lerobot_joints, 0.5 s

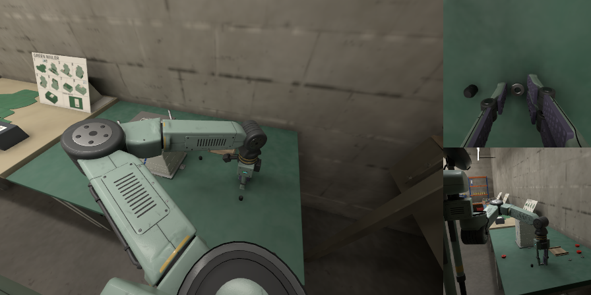R joints -70 104 96 130 83 77 -149, 596 37 18, 0 0 -100, 100 3 0, 30. Torso joints 599. Base. Camera 234 23 571, 67 20 -71, 28 -96 0
{"j1.pos": -70.1, "j2.pos": 103.9, "j3.pos": 95.5, "j4.pos": 129.5, "j5.pos": 82.7, "j6.pos": 76.8, "j7.pos": -149.5, "grip.pos": 25, "t1.pos": 599.1, "forward.pos": 0.0, "left.pos": 0.0, "turn_left.pos": 0.0}

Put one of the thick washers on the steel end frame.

{"j1.pos": -70.2, "j2.pos": 103.9, "j3.pos": 95.6, "j4.pos": 129.5, "j5.pos": 82.8, "j6.pos": 76.8, "j7.pos": -149.5, "grip.pos": 0, "t1.pos": 599.0, "forward.pos": 0.0, "left.pos": 0.3, "turn_left.pos": 0.0}
